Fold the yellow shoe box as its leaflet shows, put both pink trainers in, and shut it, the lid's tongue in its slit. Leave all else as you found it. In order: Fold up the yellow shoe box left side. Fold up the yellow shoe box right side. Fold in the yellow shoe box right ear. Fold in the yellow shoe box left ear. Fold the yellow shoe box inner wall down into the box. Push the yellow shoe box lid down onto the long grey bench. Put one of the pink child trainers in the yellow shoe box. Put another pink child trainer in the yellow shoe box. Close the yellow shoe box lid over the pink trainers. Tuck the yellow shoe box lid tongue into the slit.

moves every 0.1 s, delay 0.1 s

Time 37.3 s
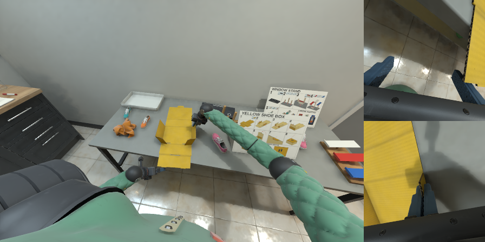C544 R524683423470593520595531493002e613634309 L457712346541580544590458493109e345644236 E521545

L500459511498498503500
L501458512498498503500e496499525
L502460514497499502500e493497533
L502461519497503501500e487490545
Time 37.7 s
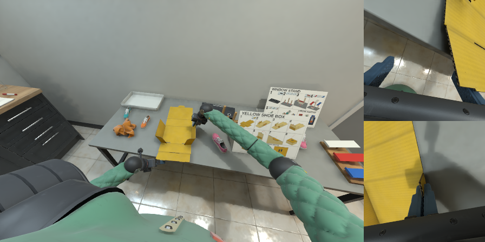C544 R524683423471594520595531492002e613634309 L457699351538582543592461494109e343643243 E521545

L502464523496507499500e482482555
L502466530497512498500
L502469534498515498500
L503471539499516497500
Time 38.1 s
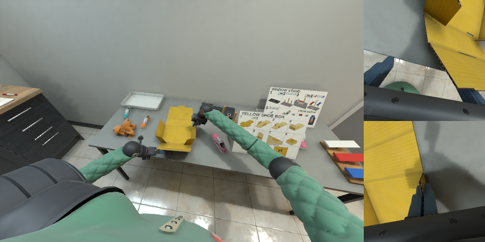C544 R524683423471593520595531492002e613634308 L458682362542584535591460487110e336636264 E521545

R500501498500498499500 L503474542500515497500
R498502499499498495500 L503480543501512498500
R497502500499498490500 L505486542501508499500
R495503500499498487500 L510491534
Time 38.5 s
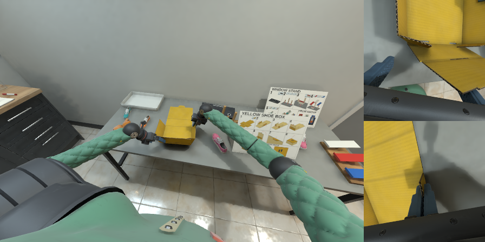C545 R524683423473594520595529492002e613633309 L459672379551582525584457468110e332625287 E521545

R495503499499498486500 L517495524500501500500
R493503497498498486500 L526496519
R492503497498497488500 L532499520
R493504497499496493500 L525505520e525522521
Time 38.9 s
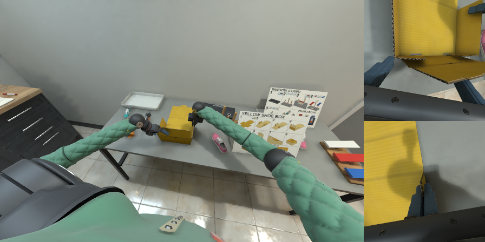C544 R523683424494598519599508490003e607627317 L466669392551583523584458465109e340630300 E521545

L515511519499500498500e515509518
R499504497500498500500 L505511514496496498500e510504514
L502512510492491500500
L502511505491487504500
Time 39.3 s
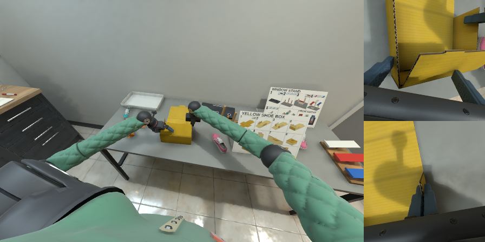C545 R521682423501598518600501491002e605625319 L472672399551583522584457468110e347634307 E521544

L501510503491486507500
L501511501490486510500
L502511500490487512500
L503514499490489513500
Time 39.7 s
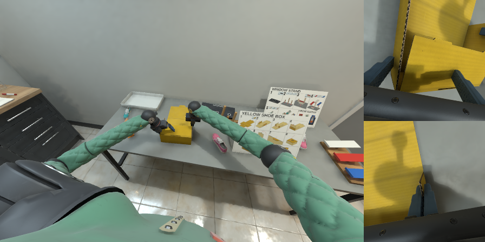C545 R521682424501598518600501491002e605625319 L473677401540590518591461490110e353639311 E521545

L503515497491492514495
L503516495491495515500
L501516494491497515491
L500516492490499514500
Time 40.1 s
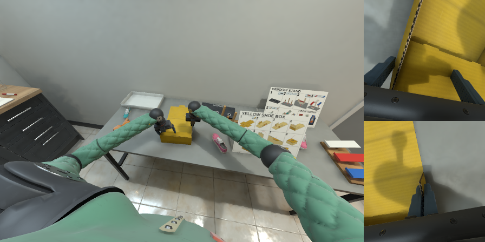C545 R521682423501598518600501491002e605625319 L473681401524597510597476504105e362643320 E521545

L500516490490500512500
L499512487491500510500
L499510486493500508500
L499518490496501505500
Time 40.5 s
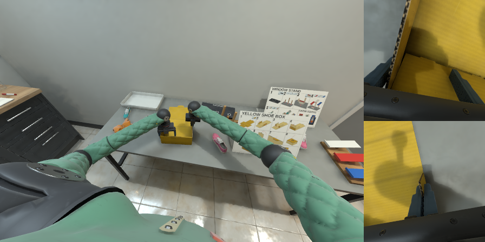C545 R520682423500598518600501493002e605625319 L473688397504600495600497508100e369645325 E521545

L500524496
L500518497
hold
hold
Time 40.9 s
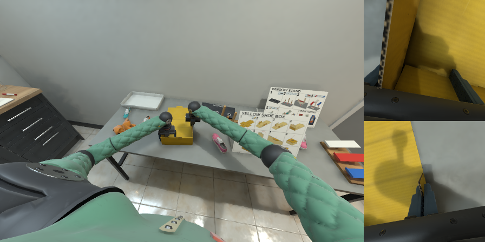C545 R520682423500598518600501495002e605625319 L472694396498600493600502507100e371646326 E521545

hold
L500508492495505499500
R501504501 L498508487492510500500
L496508485493515500500
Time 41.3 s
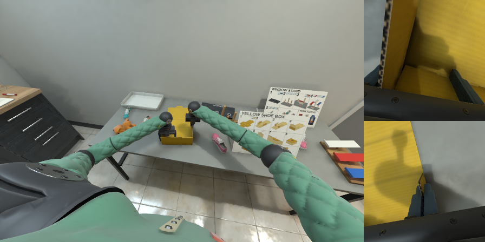C544 R520682423500598518600501495002e604625319 L472694396498600492600502506100e371646327 E521545

L494508484494520500500
L493509483495522500500e496496501
L493509484495520500500
L494509485495517500500
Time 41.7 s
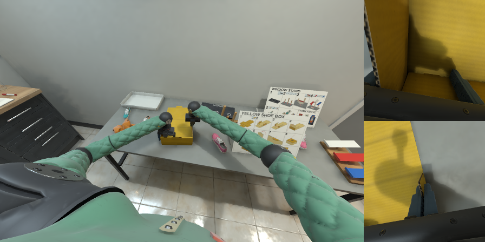C545 R520682423500598517600501495002e604625319 L470694393495599490599504484101e368643328 E521545

L494510487496514500500
L494511489497511502500
L493512490499509505500
L493512492502508505500
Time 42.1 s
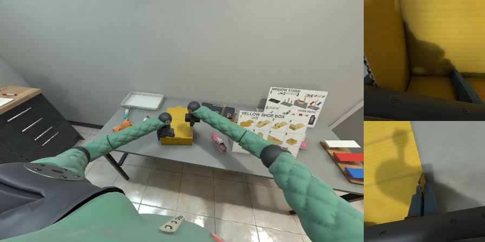C545 R519682423499598517600502495002e604626319 L469694392494599490596503474101e367641329 E521545

L494512495505507504500
R505504503 L494511497508507504500
R505504502 L494510499510507504500
L495510498508506504500
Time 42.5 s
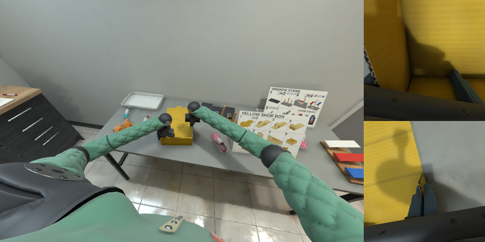C544 R519682423499598517600502495002e604626319 L468694393493600495596506473100e366640329 E521545

hold
L496511496
hold
R504503501 L496509497505504503505
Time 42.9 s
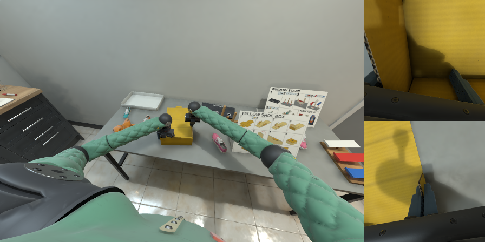C544 R519682423498598517600502495002e604626319 L468694394492600498596507472100e366640329 E521545

R503502501500500498500 L496501498
R502501500500498497500 L496490499505504503507
R502501499 L496473501
R502501499 L497457503
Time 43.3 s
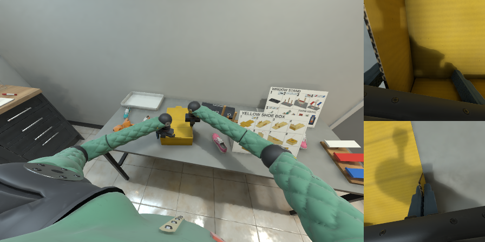C545 R519682422499599517600501498002e605625319 L468692394491600500595509471110e365638329 E521545

L497443504e493473521
L497441505502503500486e491467523
L494454516505510497500
L491474527509518493470
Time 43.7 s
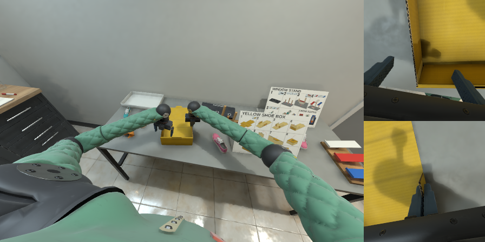C545 R520682422500598517600500497002e605625318 L466670395490599504594511468110e361628335 E521545

L490489533512523491500
L490497535514526490483
L490502534515526489500
L490502535515527489484
